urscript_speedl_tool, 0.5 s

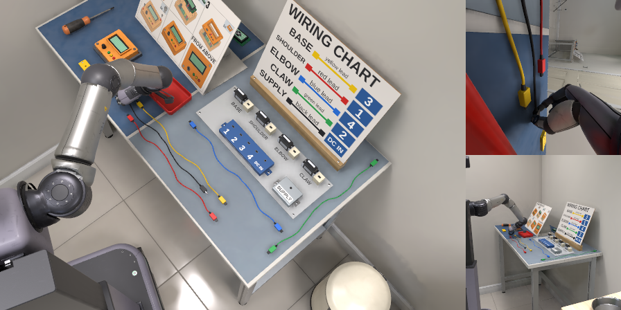R -334 1275 798, -42 75 51, -76 1 -65, 3, tips 13 28 104, 13 51 104, 6 37 57, -8 34 51. Base. Camera 1286, 2 91 42, 100 -2 0

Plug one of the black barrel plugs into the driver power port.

speedl(in_tool([-0.032, -0.002, -0.039, -0.02, 0.03, 0.00]), a=5)
rq_move(255)
set_thumb([0.000, 0.003, -0.002])
set_index([0.000, -0.003, -0.001])
set_middle([0.000, 0.002, -0.006])
set_ring([0.000, 0.002, -0.004])
set_base([0.000, 0.000, 0.000])
